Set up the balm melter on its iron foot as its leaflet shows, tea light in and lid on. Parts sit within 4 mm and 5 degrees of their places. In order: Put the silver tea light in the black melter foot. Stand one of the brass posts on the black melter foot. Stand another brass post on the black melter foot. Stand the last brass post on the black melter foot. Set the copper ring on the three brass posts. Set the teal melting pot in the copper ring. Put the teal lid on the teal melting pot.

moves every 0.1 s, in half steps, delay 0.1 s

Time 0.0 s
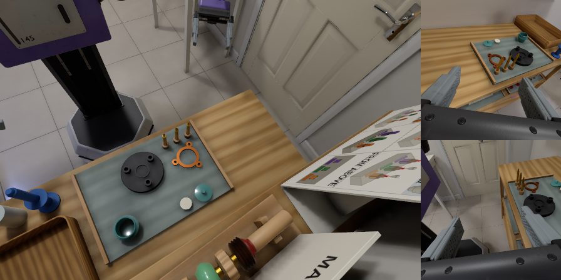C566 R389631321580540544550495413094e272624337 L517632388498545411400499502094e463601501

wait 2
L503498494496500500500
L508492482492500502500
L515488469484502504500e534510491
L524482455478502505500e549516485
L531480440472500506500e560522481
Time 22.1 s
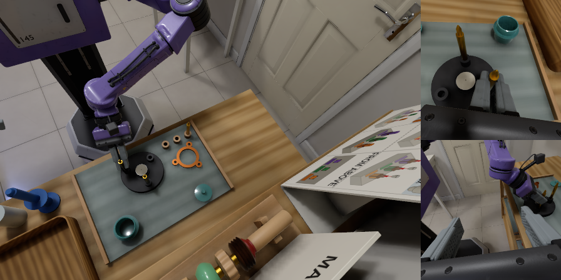C566 R389631321580540544550495413094e272623337 L455673299522566428405500470011e499603390

hold
hold
hold
hold
L500502500500500500515
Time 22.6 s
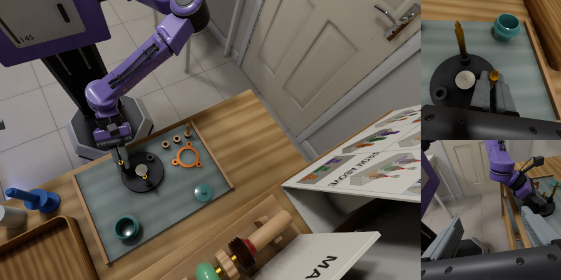C566 R389631321580540544550495413094e272623337 L455674299523566428405500470011e499604389

hold
hold
hold
L498496505
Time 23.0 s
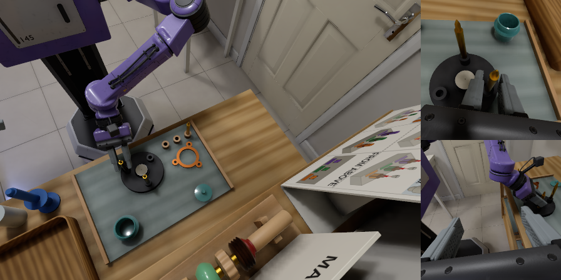C566 R389631321580540544550495413094e272623337 L455675299523566428405500470026e499604389

L496488514
L496474530
L500458550
L522448566502498499500
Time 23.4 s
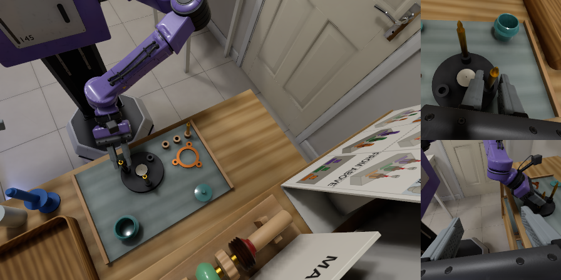C566 R389631321580540544550495413094e272623337 L454673300523566428405500470026e500603390

L555446572502494499500
L588454575502492499512
L608464578500490500500
L618472579500488500500
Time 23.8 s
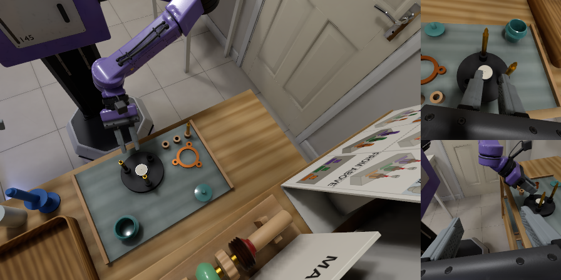C566 R388631321580540544550495413094e272623337 L462665312525566429405500468038e505598401

L621478580500488500500
L622484582501488502500
L622488582503488501500
L619492581503488501500
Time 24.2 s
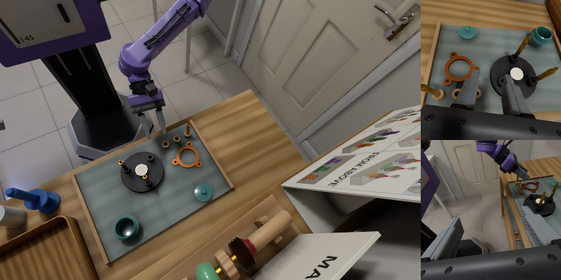C566 R389631321580540544550495413094e272623337 L481661324528566430407500462038e512599423

L614496577502490499500
L597502566500490500500
L572508550500492500500
L547510532
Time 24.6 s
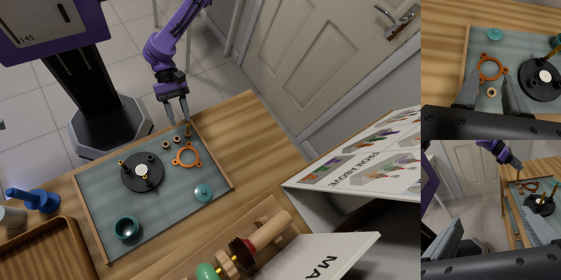C566 R389631321580540544550495413094e272623337 L496660334531566432409500458038e513606445

hold
hold
hold
hold
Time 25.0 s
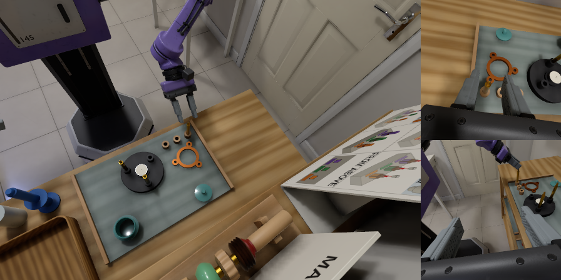C566 R389631321580540544550495413094e272623337 L502662338533567433410500456038e512610452

hold
L503510496
L503524494
L506546490
L506564490
L503574494e506508469
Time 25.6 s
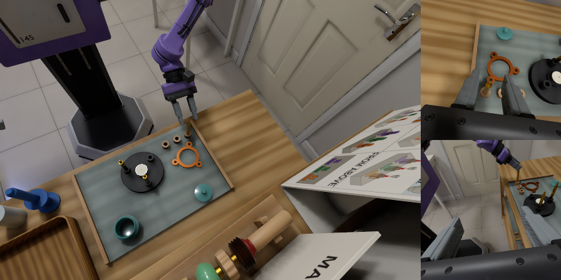C566 R389631321580540544550495413094e272623337 L503664337533566433410500456038e512610451

L503574496500500500484e506514474
L500560500
L500544500
L500526500
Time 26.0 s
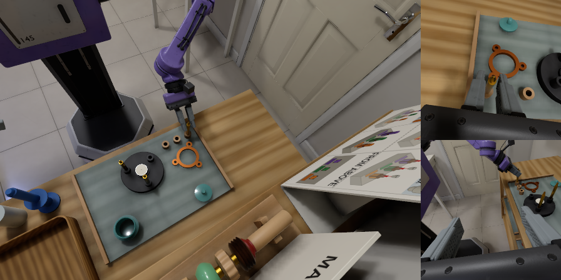C566 R389631321580540544550495413094e272623337 L503675336533567433410500456022e513611446

hold
hold
L500500500500498500478
hold
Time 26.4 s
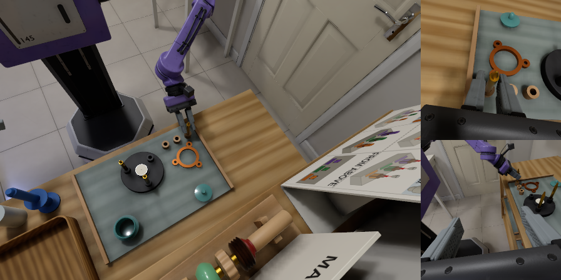C566 R389631321580540544550495413094e272623337 L503679336533566433410500456022e514611445

hold
hold
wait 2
L498488501
L498474501
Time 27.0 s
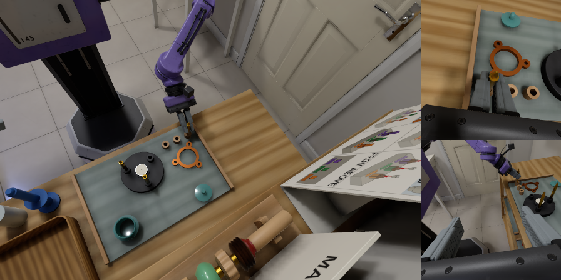C566 R389631321580540544550495413094e272623337 L503679336534567433411500455011e514611445

L500450500
L496432497
L480428484500502500500
L458436464500506500500
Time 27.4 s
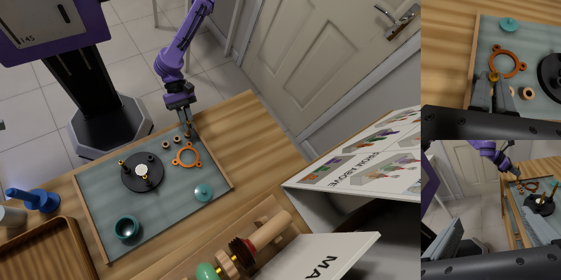C566 R389631321580540544550495413094e272623337 L503675336534567433411500455011e513611447

L431458440500508500500
L412476422500510500500
L400492413500510500500
L396500409500512500500
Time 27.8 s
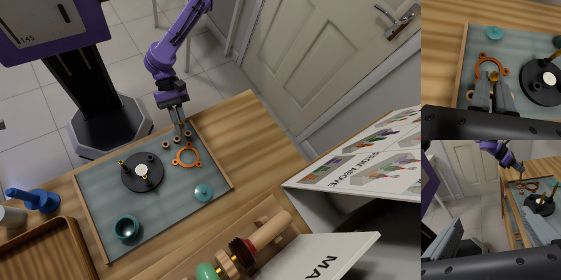C566 R389631321580540544550495413094e272623337 L495665329531567432409500458011e514605438

L398504412500512500500
L406508419498512501500
L426508435
L447508456498506501500
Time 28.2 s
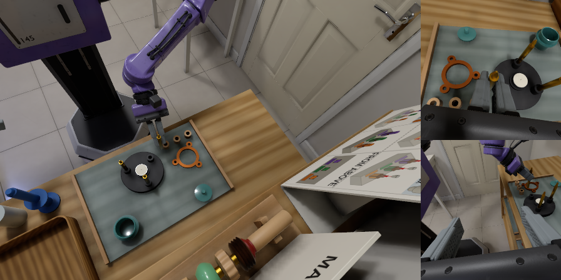C566 R389631321580540544550495413094e272623337 L479665315528567431407501463011e511599416

L469506476
L485502490
hold
hold
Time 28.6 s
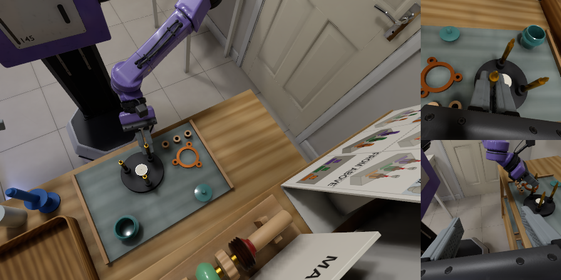C566 R389631321580540544550495413094e272623337 L473667310526567430406500466011e509599408

hold
L500506500
L500512500
L500518500
L500520500
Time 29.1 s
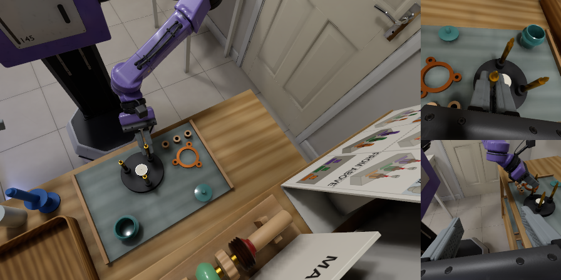C566 R389631321580540544550495413094e272623337 L472667309526566430406500466011e508599408

L500526500
L500532500
L500532500
L500526500
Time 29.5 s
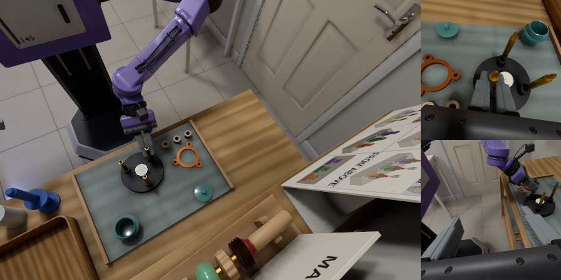C566 R389631321580540544550495413094e272623337 L472672309526566430406500466011e508601407

L500516500
hold
hold
hold
